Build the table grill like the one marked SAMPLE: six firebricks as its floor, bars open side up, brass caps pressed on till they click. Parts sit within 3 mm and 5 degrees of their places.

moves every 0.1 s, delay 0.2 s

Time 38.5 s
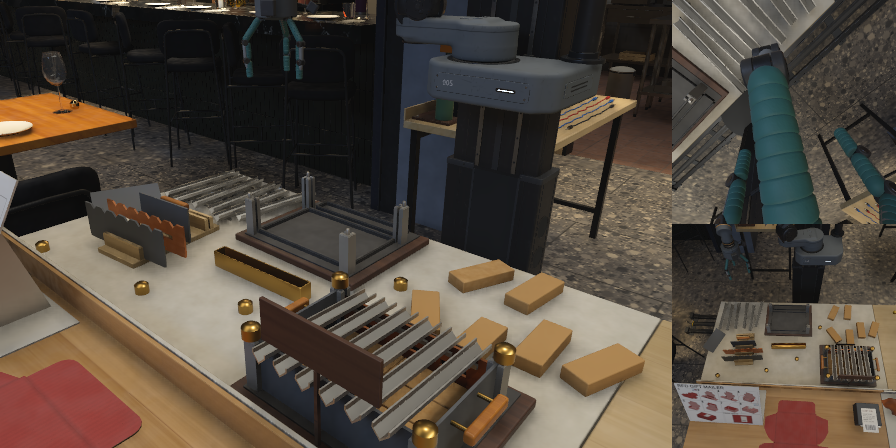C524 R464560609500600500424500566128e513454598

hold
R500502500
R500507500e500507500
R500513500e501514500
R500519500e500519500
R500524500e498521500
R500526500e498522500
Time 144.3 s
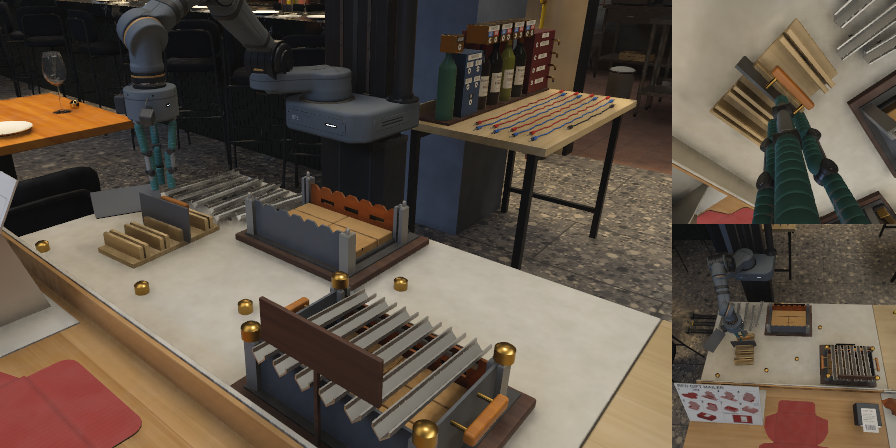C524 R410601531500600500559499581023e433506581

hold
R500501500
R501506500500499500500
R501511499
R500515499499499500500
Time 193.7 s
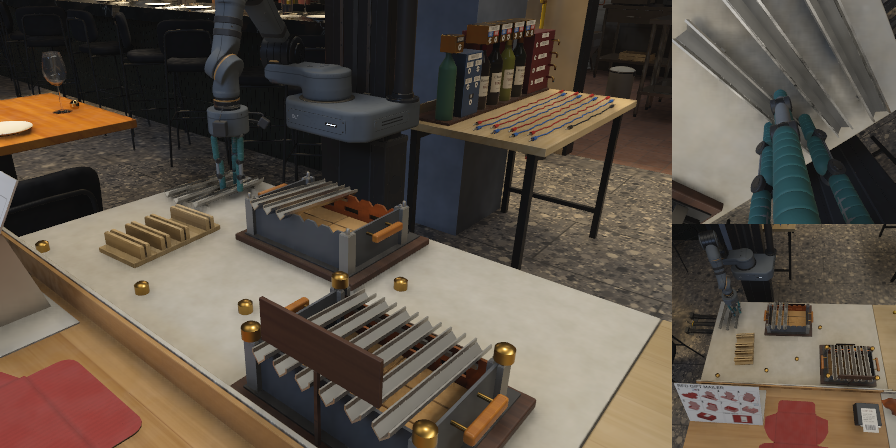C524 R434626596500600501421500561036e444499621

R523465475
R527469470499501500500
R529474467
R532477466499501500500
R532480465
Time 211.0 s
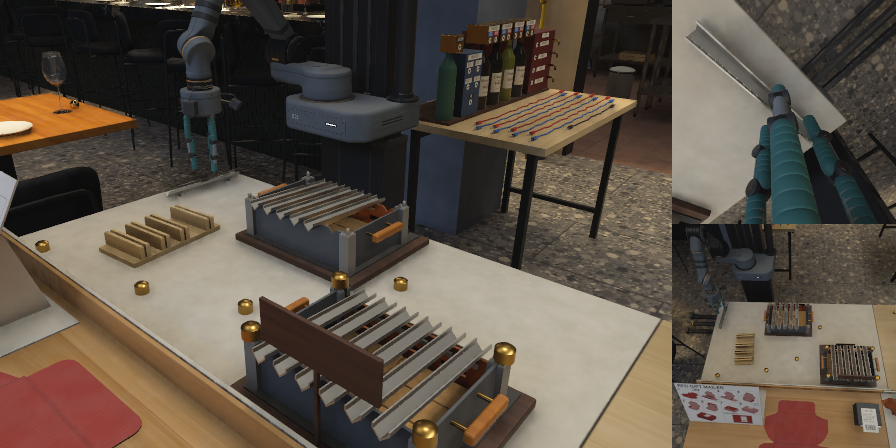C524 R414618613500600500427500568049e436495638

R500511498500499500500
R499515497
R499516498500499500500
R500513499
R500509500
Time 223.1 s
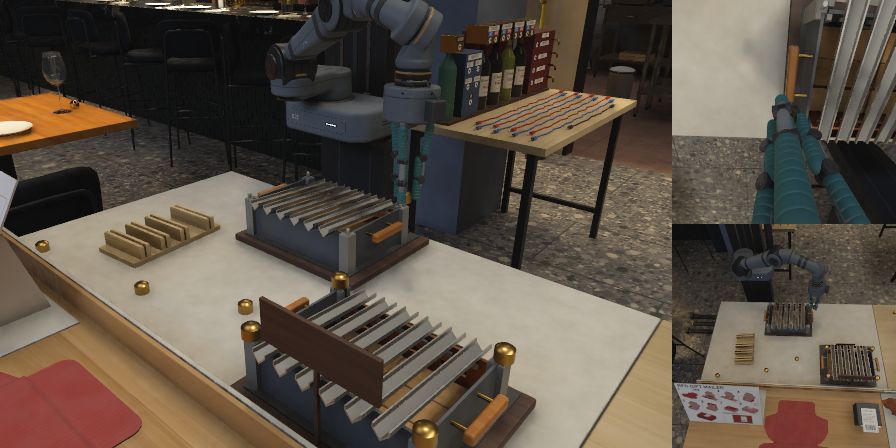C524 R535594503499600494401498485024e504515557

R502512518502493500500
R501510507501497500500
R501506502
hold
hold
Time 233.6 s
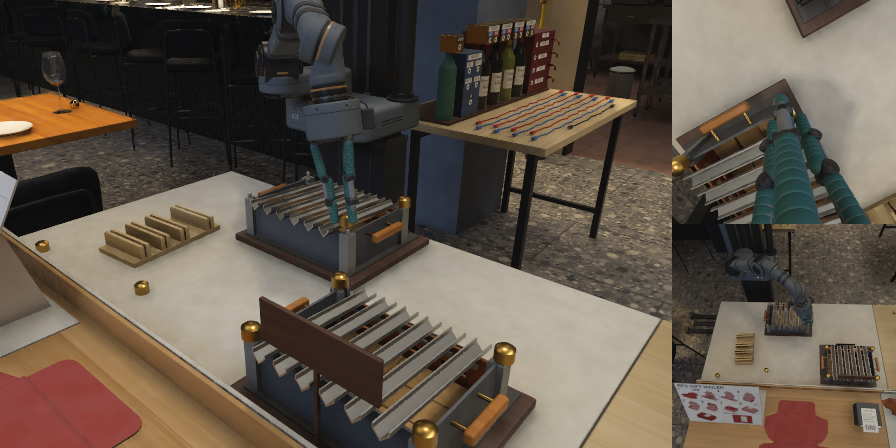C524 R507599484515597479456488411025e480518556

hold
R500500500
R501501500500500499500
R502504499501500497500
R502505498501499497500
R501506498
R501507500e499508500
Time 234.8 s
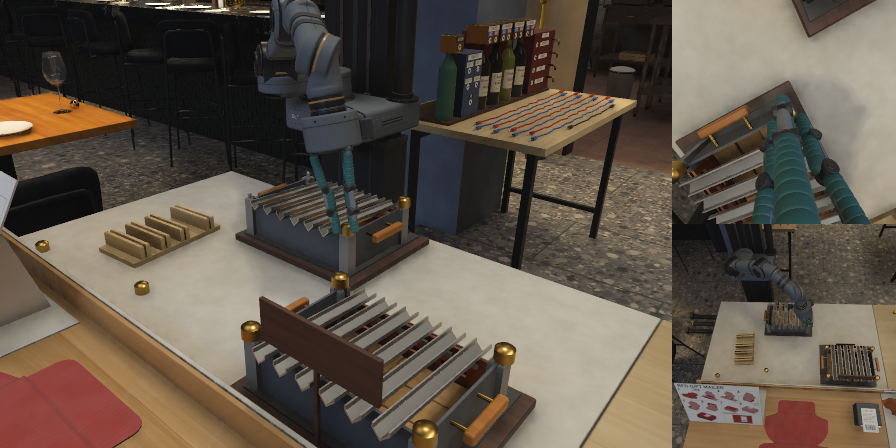C524 R507604483518596480456490411025e479521554

R501509500
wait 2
R501507500
R501504500
R501502500
R501500500
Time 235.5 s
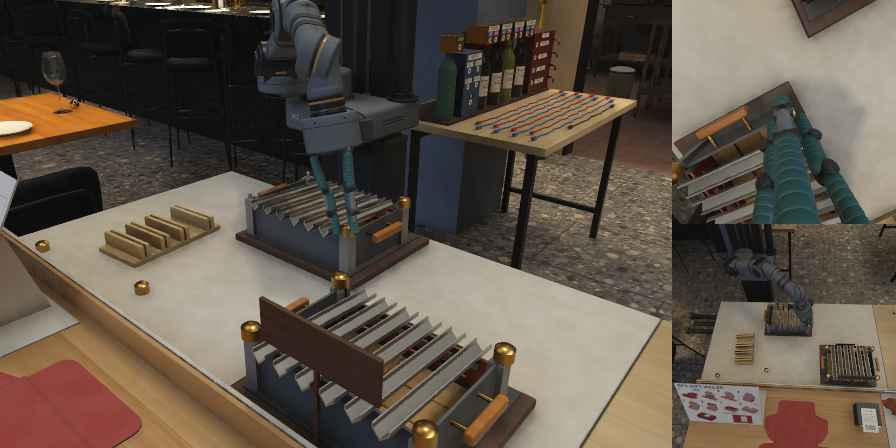C524 R507604483517596479456489411025e479522554

R501499500
hold
hold
R501499500500501499510
R501499500500501499506
R500500500500500500500
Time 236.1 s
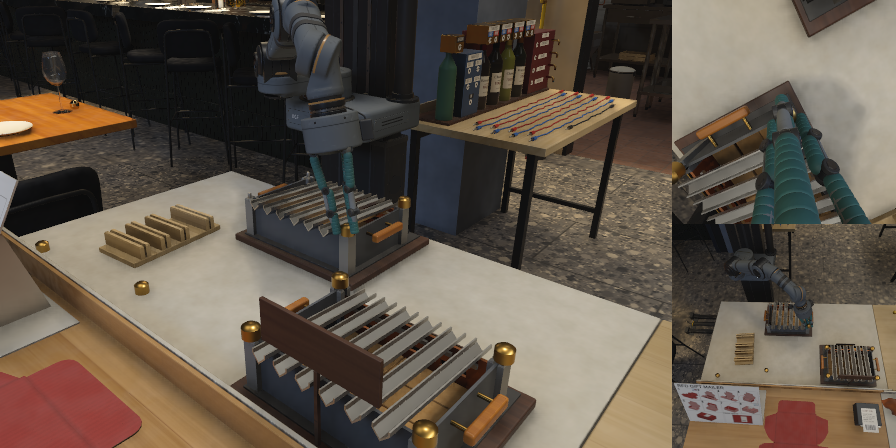C524 R507604483517596480456490411025e479521554

hold
hold
hold
hold
R499492502
R496484503
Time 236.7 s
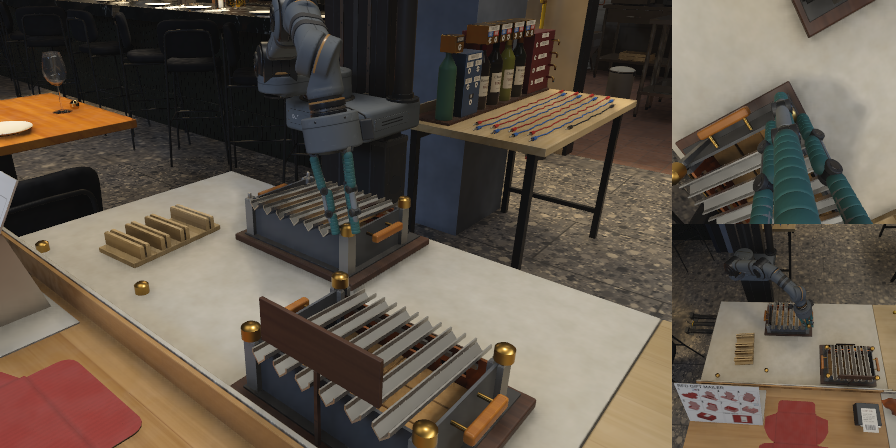C524 R507604483518596480456490411031e479521554

R489479502500502500500
R481478501501505500503
R466484499501508501500
R453493498501511501500
R447501498502513501500
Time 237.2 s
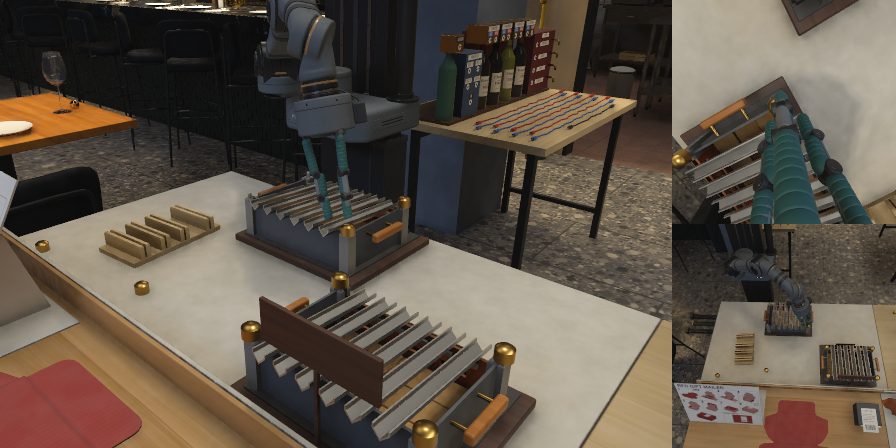C524 R503595484517596480452490413031e477517556

R446506498501513501500
R447509498501513501500
R448510498500513501500
R448511497500513501500
R448513498500513501500
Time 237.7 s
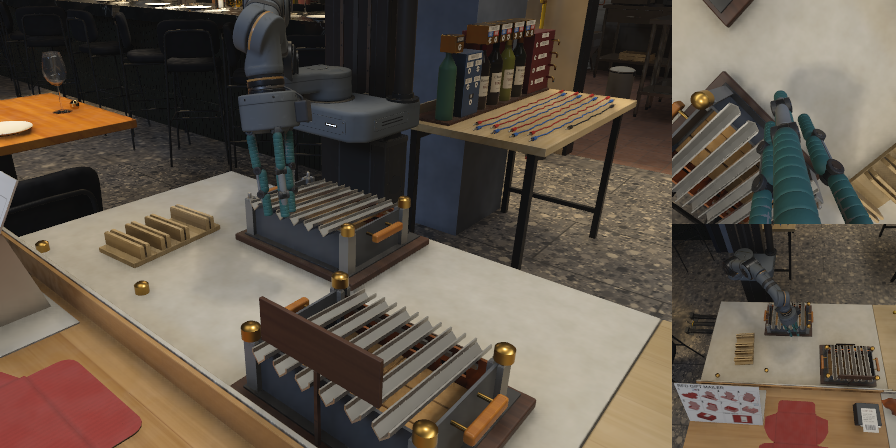C524 R475596483510597479434491426034e464516557

R448515498500513501500
R449515497499513501500e477516499
R450516497499513501500
R449518497499513502500
R450520496499512502500
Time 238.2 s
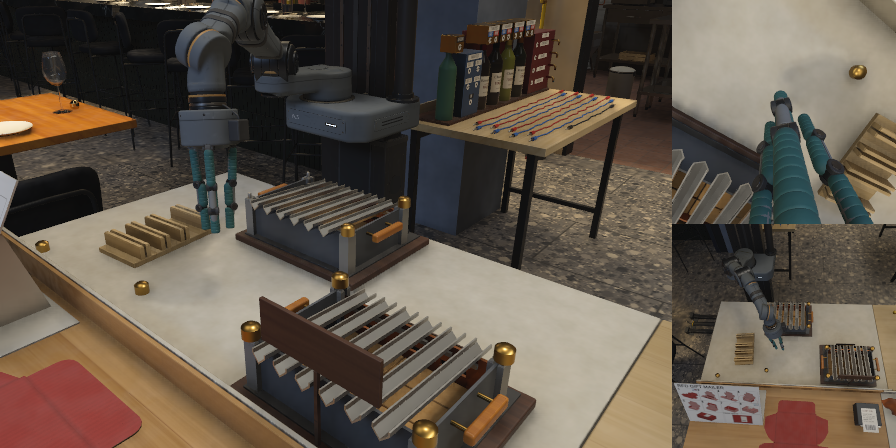C524 R446603481504597477417490444034e451522556

R453521496499512501500
R458521496498510501500
R466519496498508501500
R479515496499505501500
R490511496499503501500
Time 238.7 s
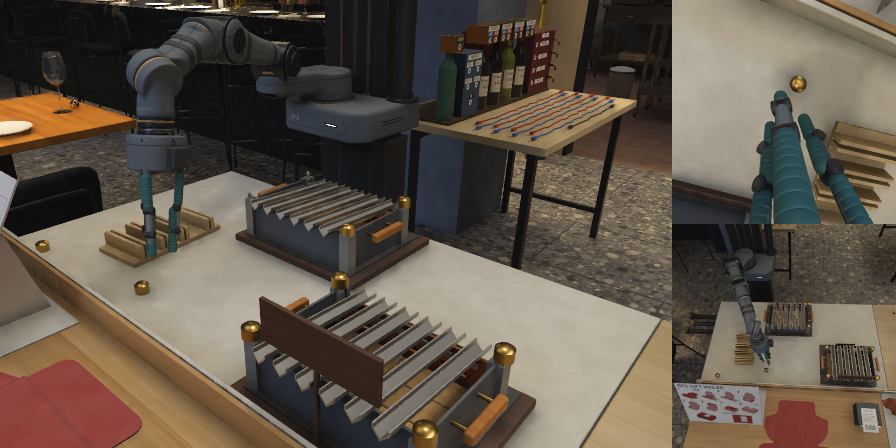C524 R420614479497597476407488465034e440533553

R497506497
hold
R500500500
hold
R501501500
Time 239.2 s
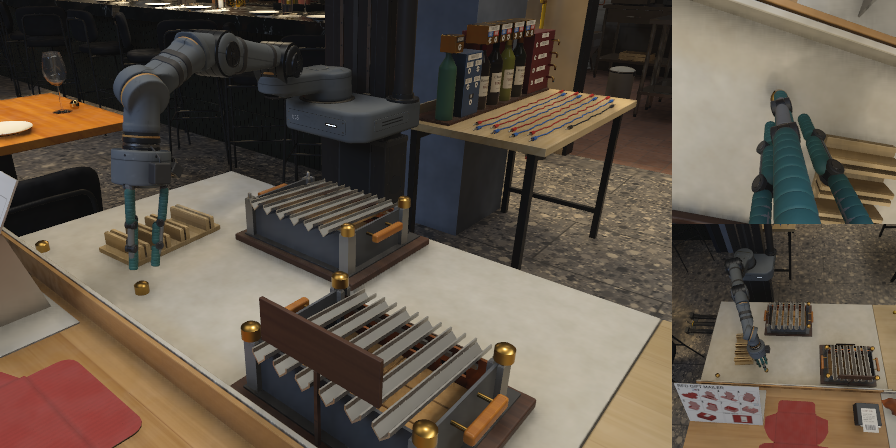C524 R414619478495597475405487470034e438538551

R501504498
R501509496
R501513494
R501515493500499500500
R500515494
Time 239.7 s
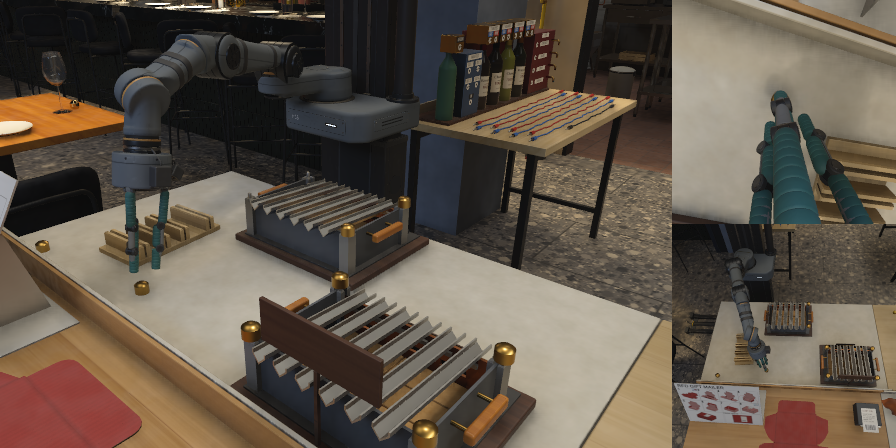C524 R414621477495597475406487470034e438540550

R499513496
R499510497
R500507497
R499504499
hold
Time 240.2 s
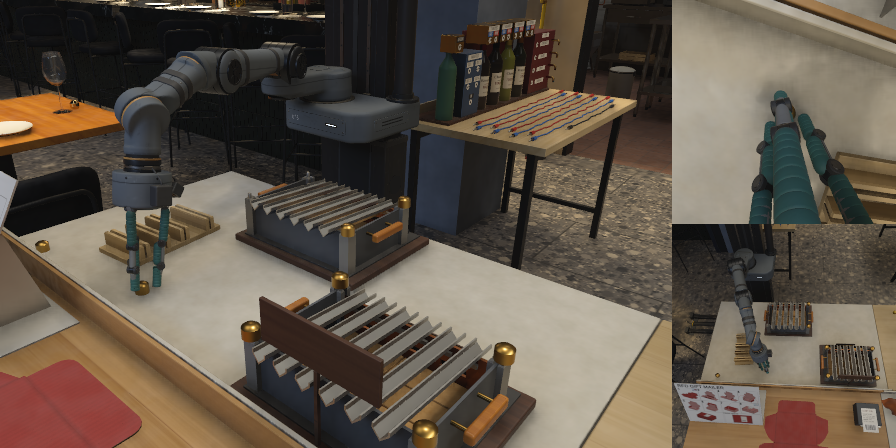C524 R414629474495597475406487469034e439547547

hold
R500501499500500500482
hold
hold
hold
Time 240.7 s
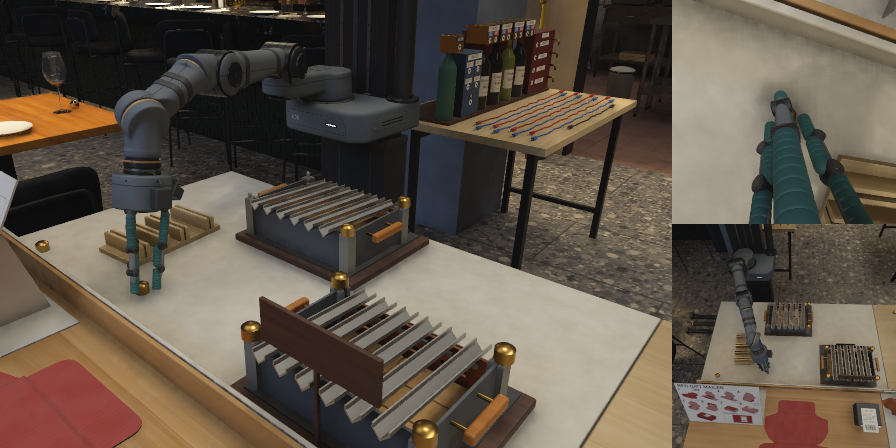C524 R414629474495597475406487469033e439548547

hold
R500501500
hold
hold
R501494502
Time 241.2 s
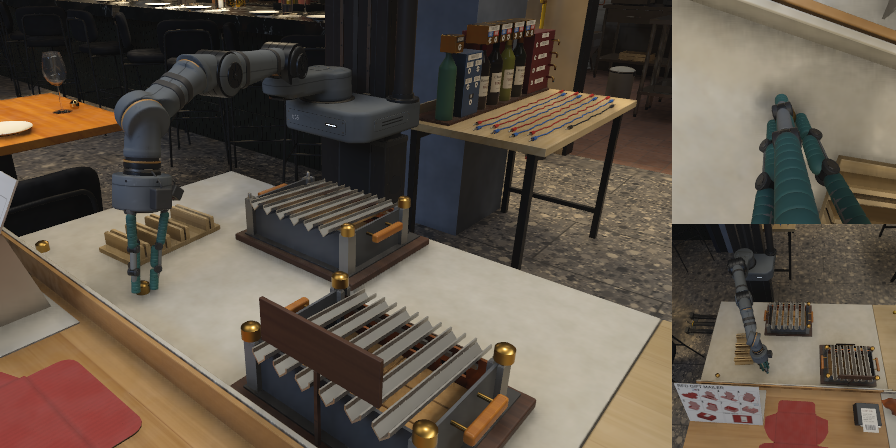C524 R414629474495597474406487469025e439548547

R504486505
R511477514
R519472524e502462528
R524471531e505461532
R527473534e508464533
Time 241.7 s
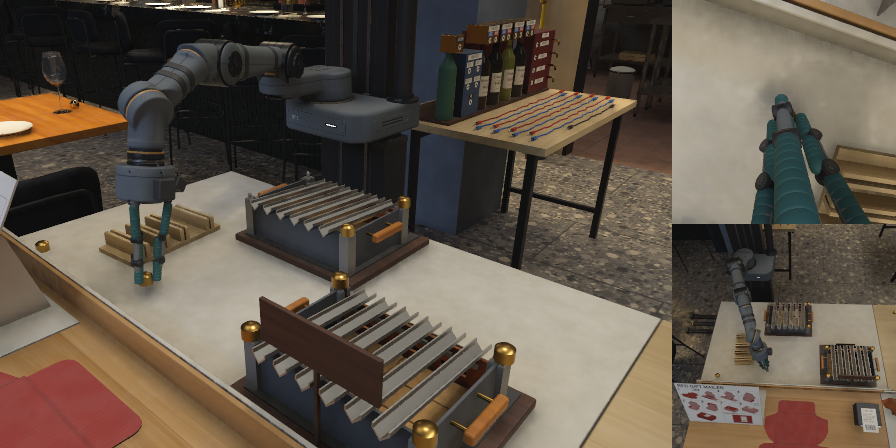C524 R416624477495597474406486469025e439540551

R528475534e510466531
R529477535
R529478536
R529479536
R529480536
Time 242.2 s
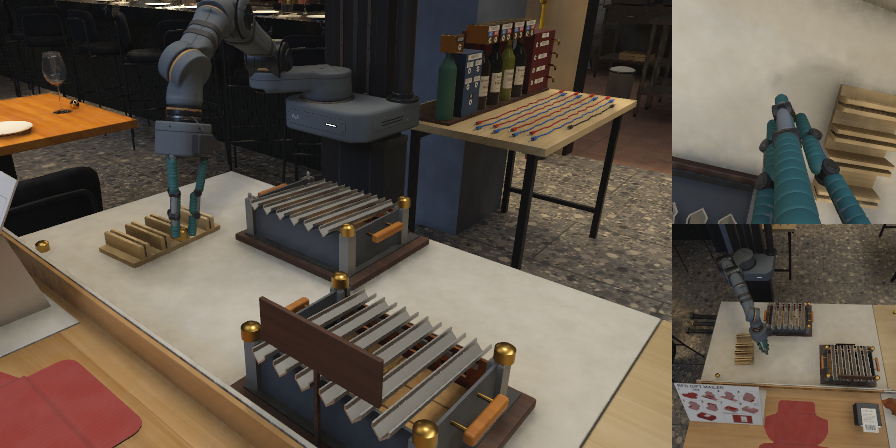C524 R430610495494596473406486469025e444520570

R530482537502499499500
R530484537
R529487536
R526492532
R522496526
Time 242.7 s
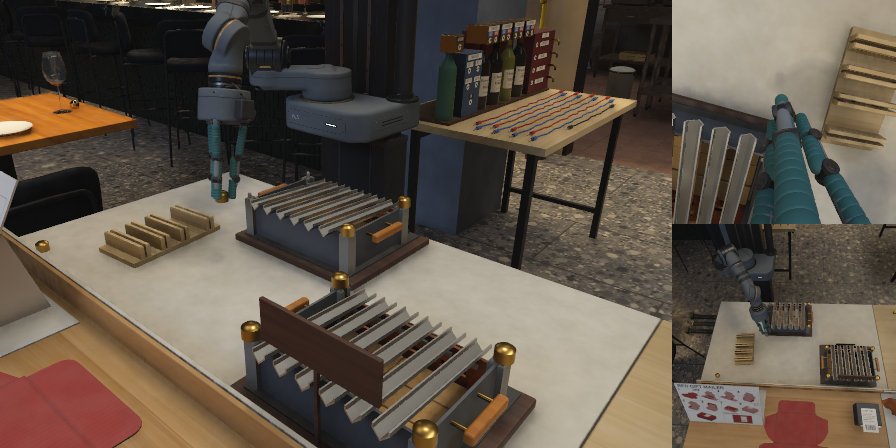C524 R446599515495596474406486468025e452505589

R514502517
R507506509
R503505503
hold
hold
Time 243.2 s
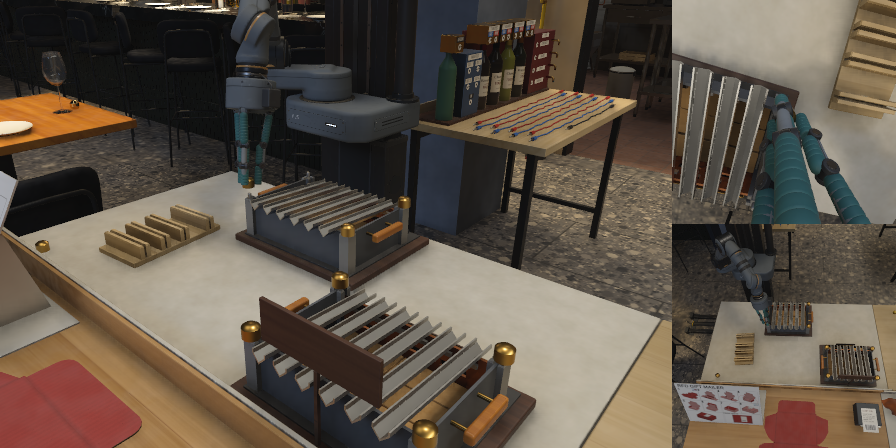C524 R456598528495597475406487468025e457499598

hold
R499503498500500498500
R498506497499500497500
R498507497499500497500
R499507499
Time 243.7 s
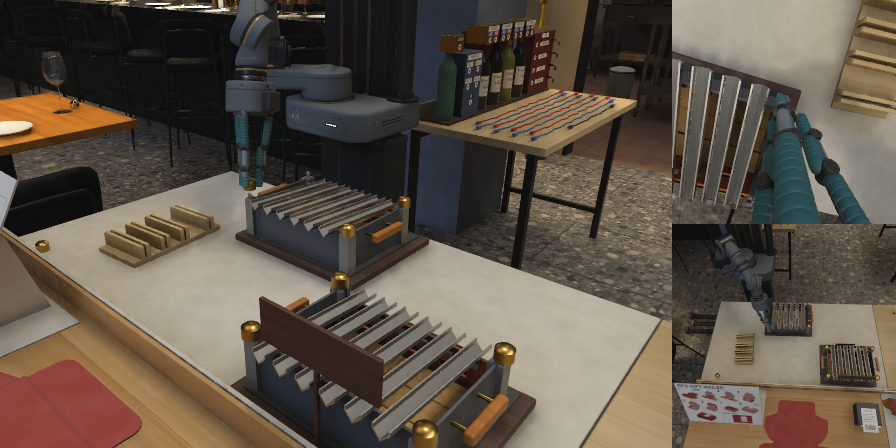C524 R456599527497597475406489468025e457499598

R500507500
R500508500e501508499
R500510499e501508499
R500507499
R499508499
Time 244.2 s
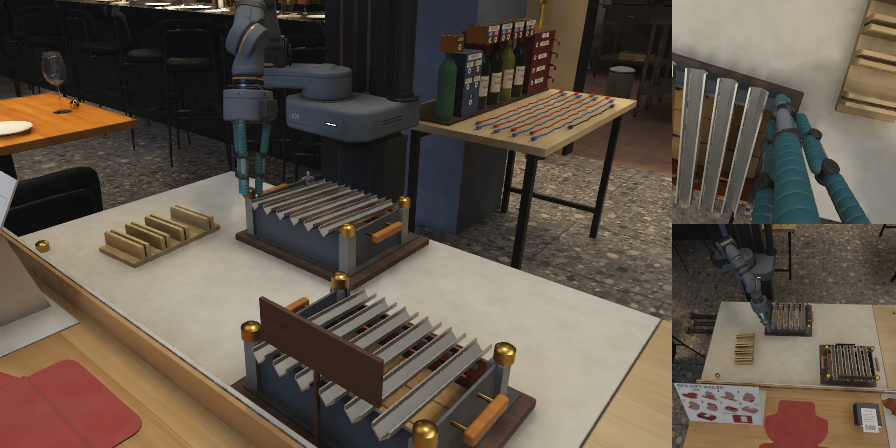C524 R456604527499597475406491469025e456502597

R499510498
hold
hold
R499507498
R499505498
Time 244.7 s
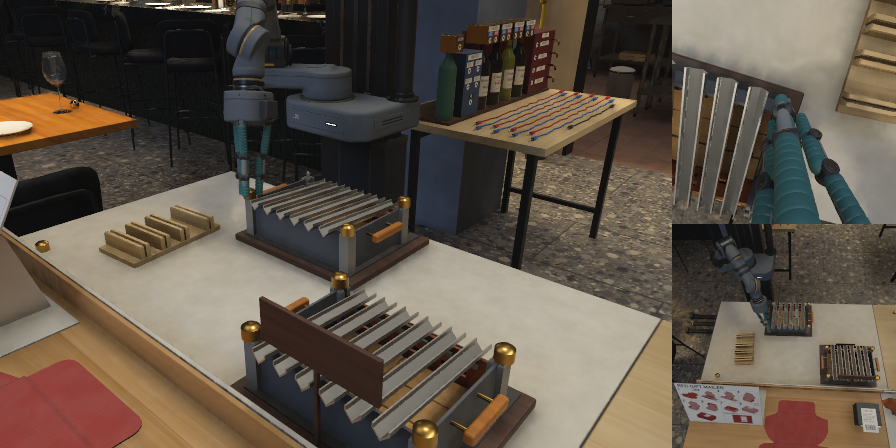C524 R456604527499597474406490468025e456503597

R499502498
R499499498
hold
hold
R499498498
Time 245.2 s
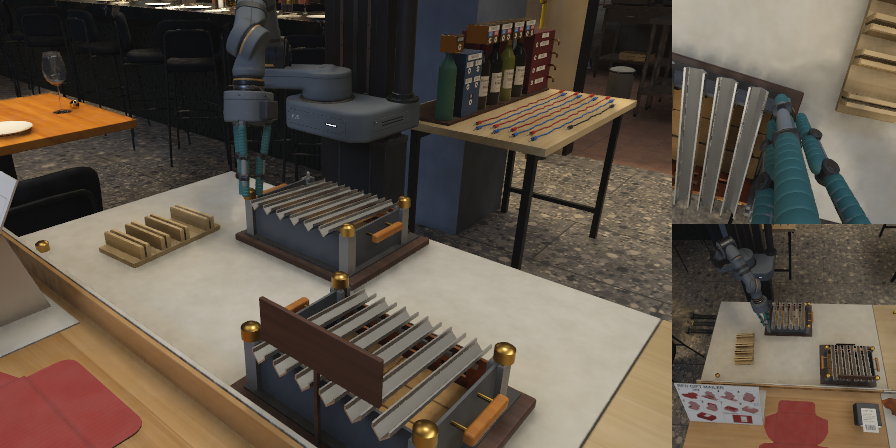C524 R456604527499597475406491468025e456502597

R499497498
hold
hold
R500500500500500500500
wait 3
R500500500500500500510
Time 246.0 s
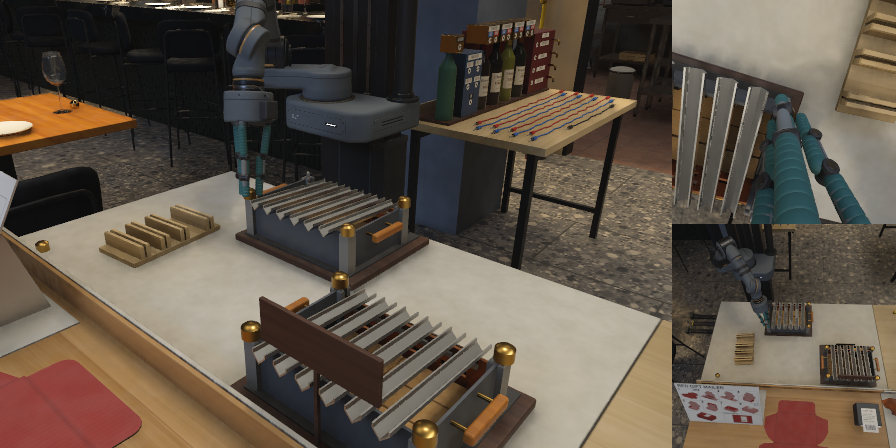C524 R456604527499597475406491468025e456502596

R500500500500500500506
hold
hold
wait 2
R500491501499500500500
R498482502
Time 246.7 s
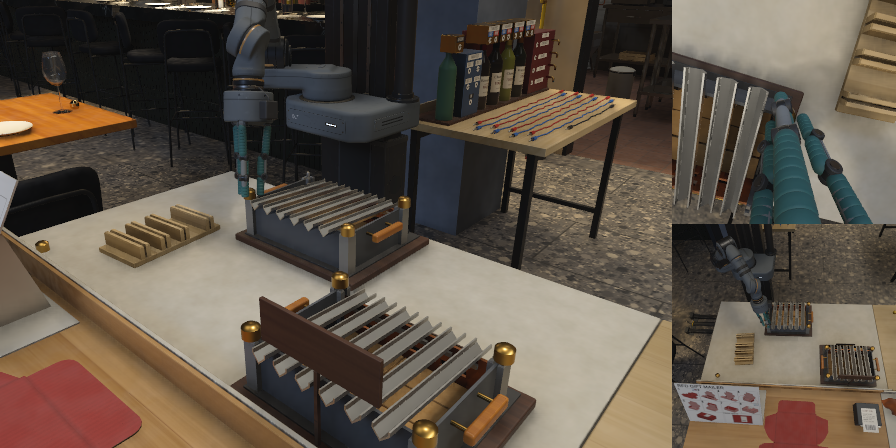C524 R456604527499597475406491468031e456502597

R492477502500498501500
R483478500501494503503
R467485498501489505500
R453493497502484507500
R447500497503482508500
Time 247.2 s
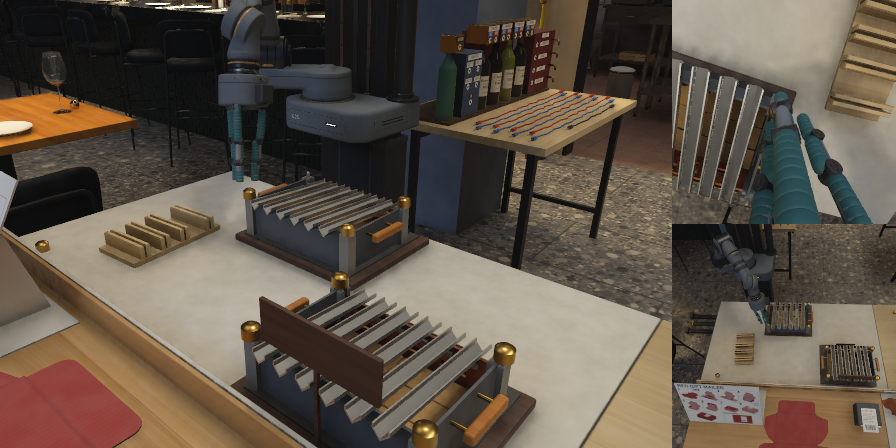C524 R452595528498597475407488464031e454498600

R447505496503482509500
R447507496502482509500
R447509496502482509500
R446510497503482509500
R447511496503482509500
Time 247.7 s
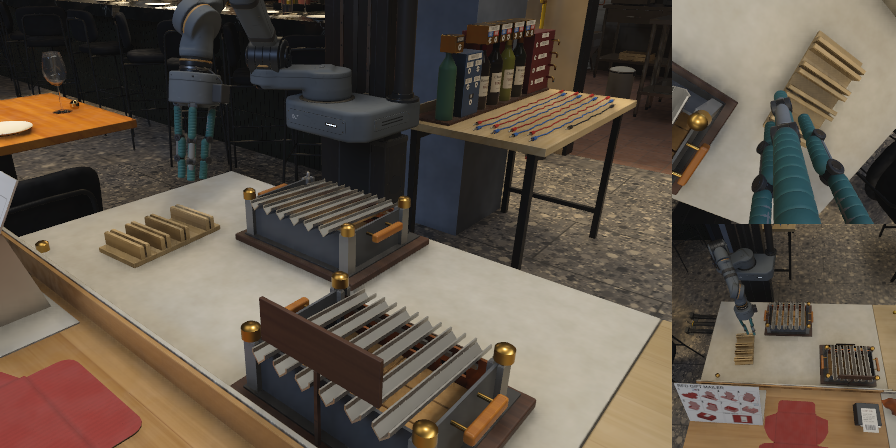C524 R425595526492597477426479436034e443501596

R448512496503483509500
R448513496503483509500e477521489
R448514496504483509500
R448515497504483509500
R449516495504483509500
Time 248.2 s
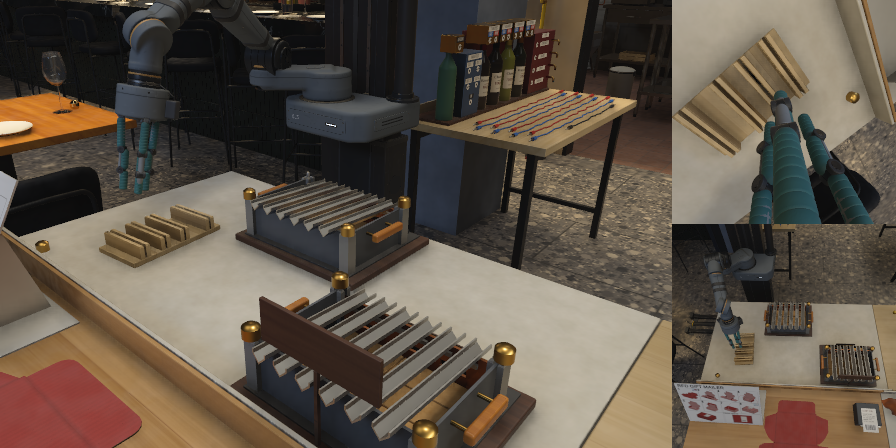C524 R396601523485597479456475414034e430510589

R449517495504483508500
R449519495504483508500
R450520495504484508500
R457519495504487507500
R466518495503490506500
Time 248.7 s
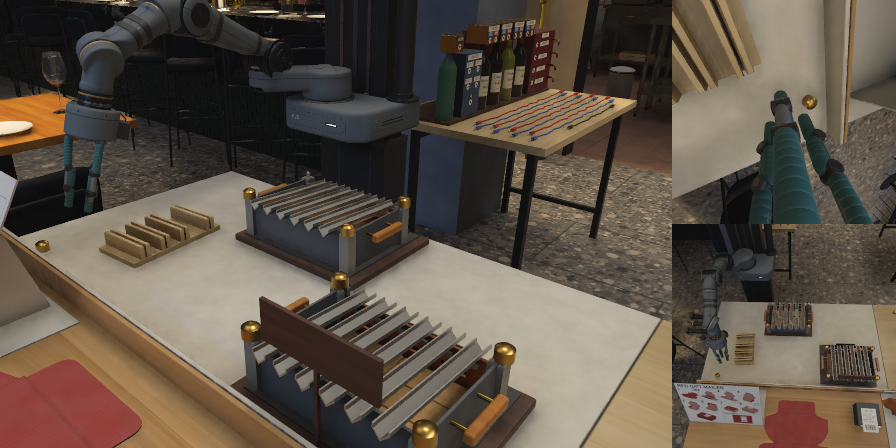C524 R367610521478596481490479403034e416524581

R477515496502493505500
R487510497
R494505497499499502500
hold
hold
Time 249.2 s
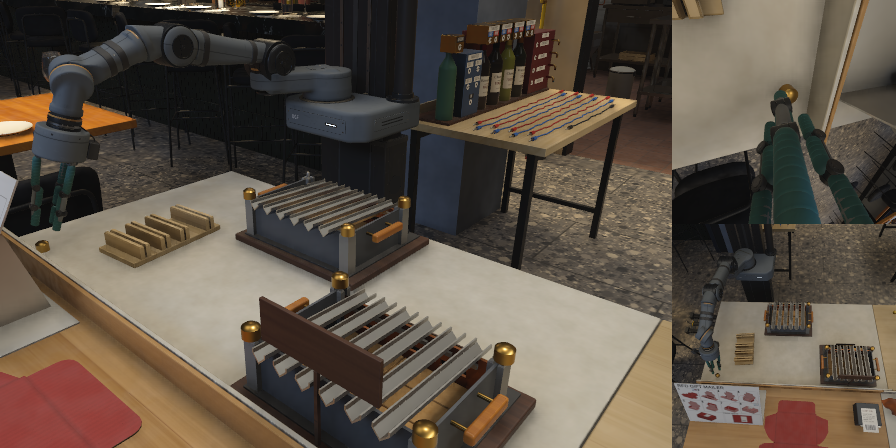C524 R351619519474595483508484402034e409538575

hold
hold
hold
R500499499
hold
hold
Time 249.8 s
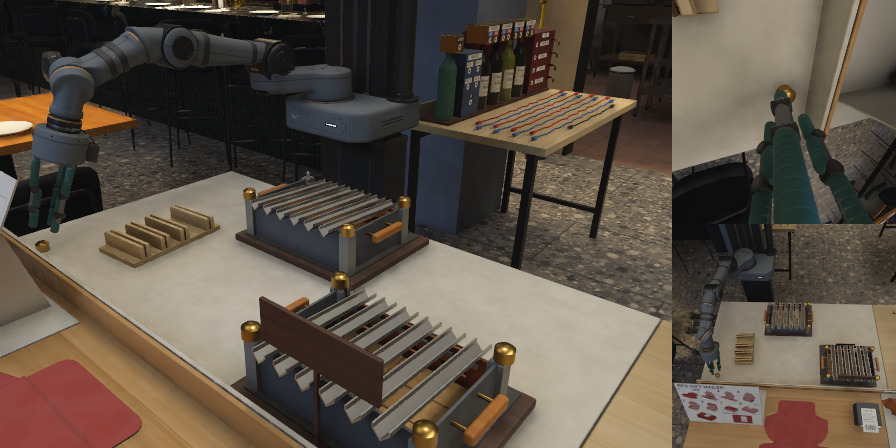C524 R351620519473594482508483402034e409538576

hold
R500505498
R499510495
R499513493
R498515492
R497514494
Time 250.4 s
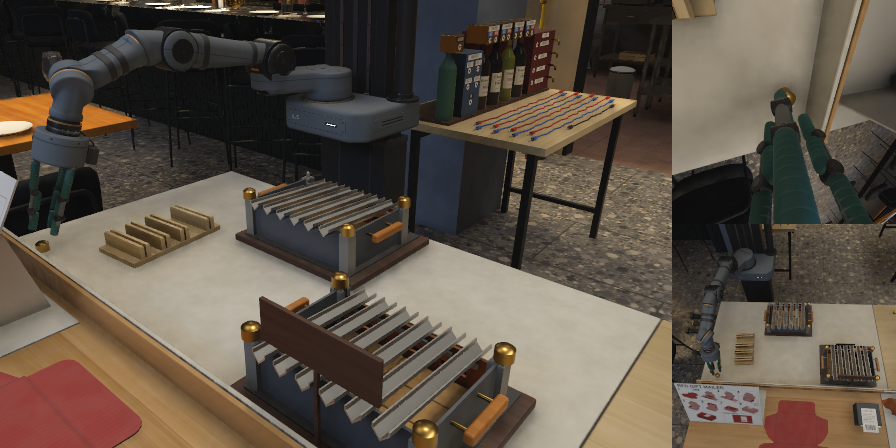C524 R351622518473595482508483402034e409540574

R497513496
R497510498
R497508498
R498504499
R499503499500499500482
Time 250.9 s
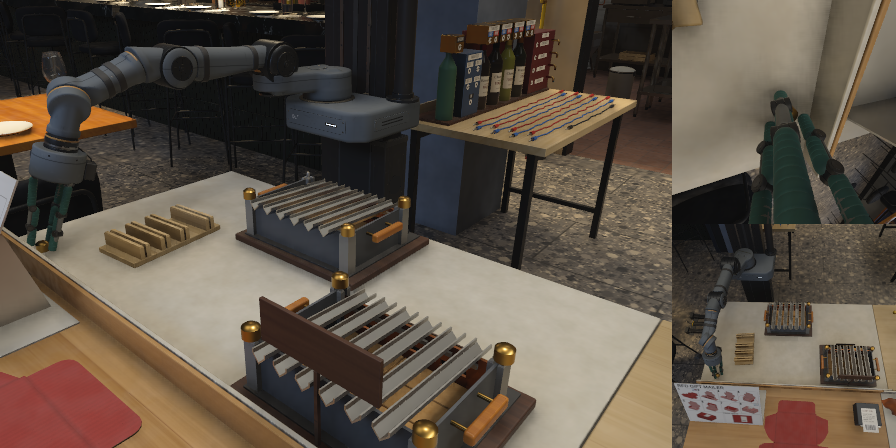C524 R350629515473595482509483402034e409549571

hold
hold
hold
hold
hold
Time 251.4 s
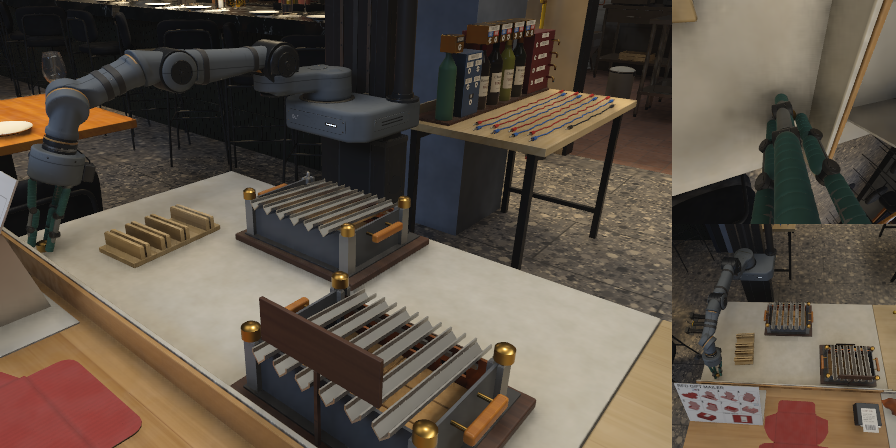C524 R349629515473594481509483402026e409550570

hold
hold
R503495501
R507487502501501500500
R517479505500502500500e505471511
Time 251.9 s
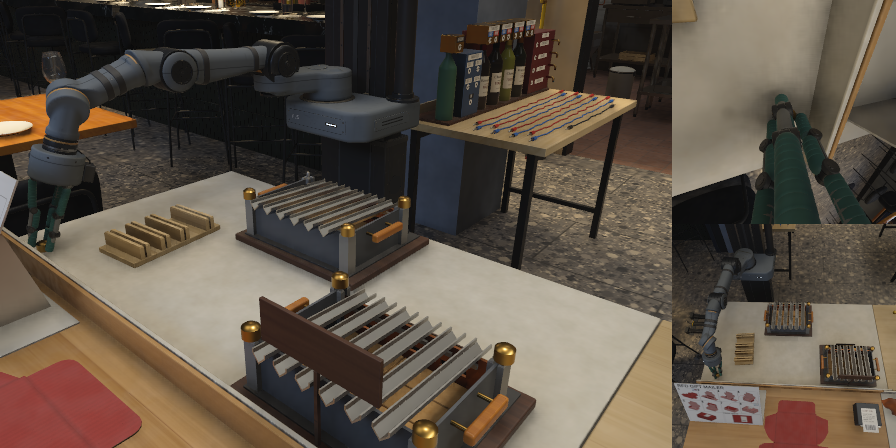C524 R349629515473594481509483402025e409550570

R529476509500503499500e511462517
R538477514500504499500
R544479515501505499500
R547482515501505499500
R548483516501505498500
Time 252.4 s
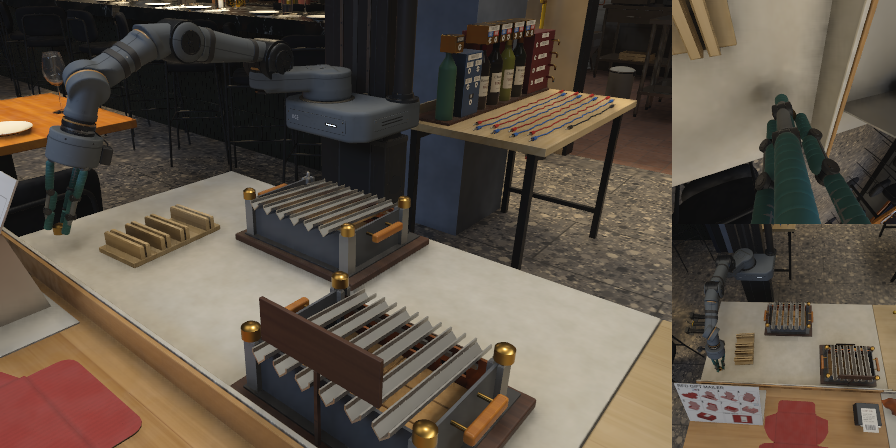C524 R360619518472594483505483402025e414533577

R548485517501505498500
R548486516501505498500
R549488515501505499500
R549488515501505499500e527482513
R549489516501506499500e527485513
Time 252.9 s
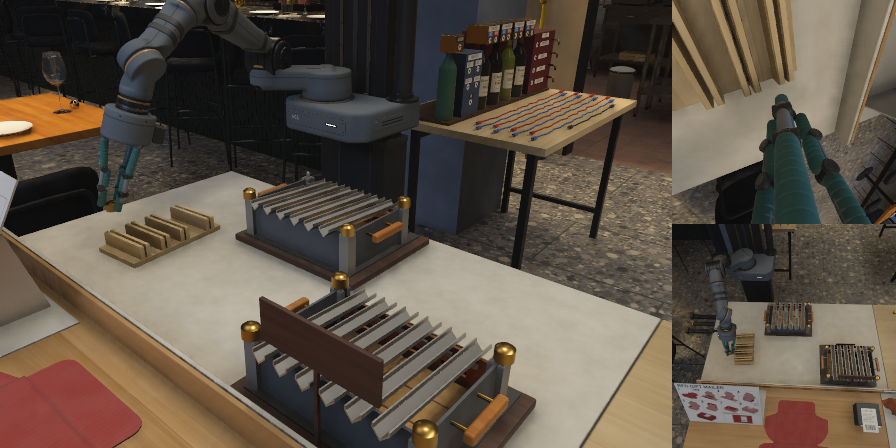C524 R386610527471595485495483402025e429515587

R549489517501506499500
R549490516501505499500
R550490515501505499500
R550491516501506499500
R549491516501506499500
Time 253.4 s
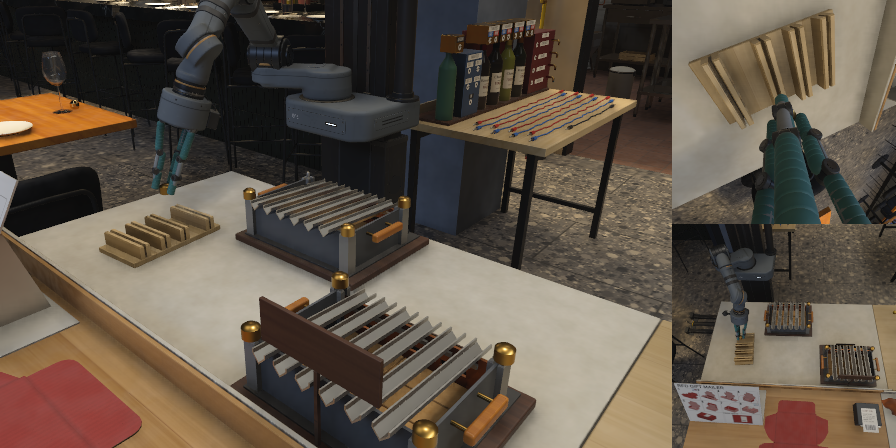C524 R413604536470595488486483402025e445505596

R549492516501505499500
R550493516501505499500
R550493516501506499500e523494508
R550493516501506499500e523498507
R550494516501505500500
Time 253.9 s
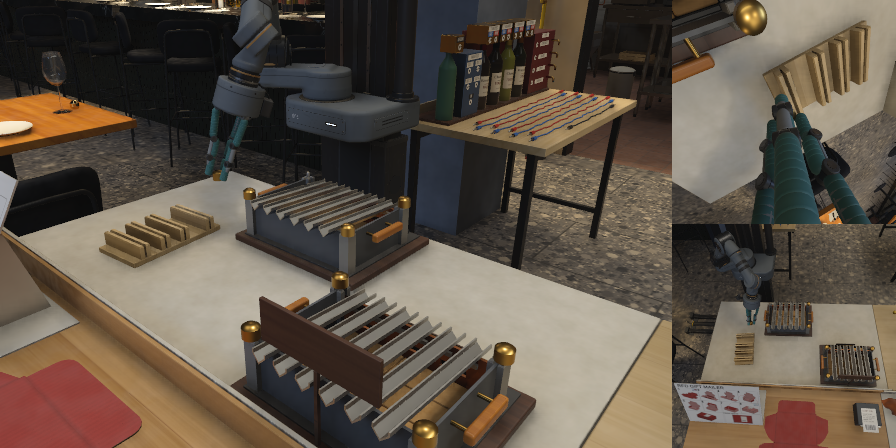C524 R440599545469595492476484404025e459499602

R550495516501505500500
R550496515501506500500
R549498515501506499500
R545500514500505499500e519496494
R539502513500504500500e518496492
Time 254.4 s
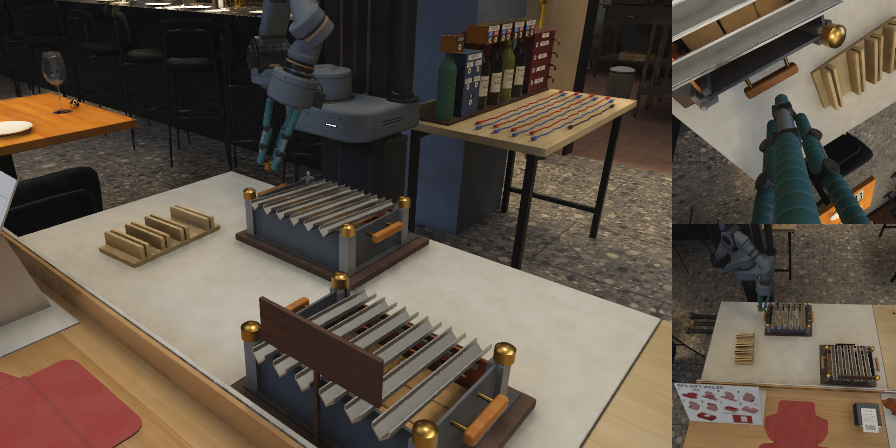C524 R467596554468595496466484407025e472497605

R527505508501503500500e514501493
R516507505e509502494
R507505503e503499497
hold
hold
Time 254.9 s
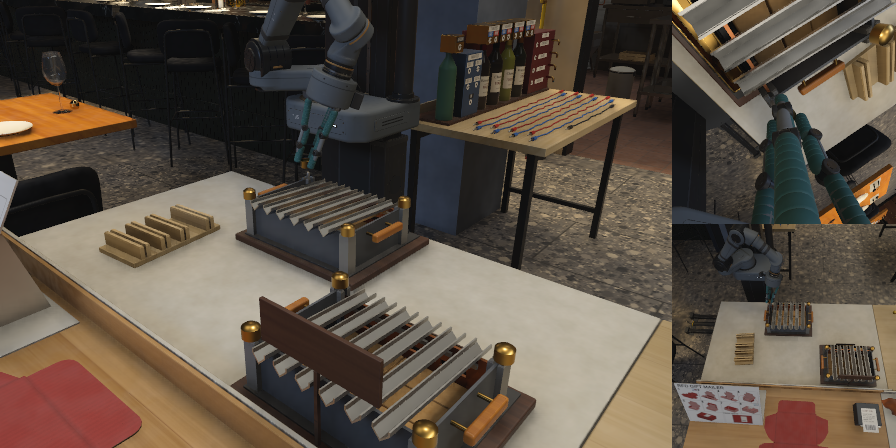C524 R485598560467595498460485410025e480496602

hold
R500503499499501500500
R499506498498501500500
R499507499498500500500
R500507500e502500496
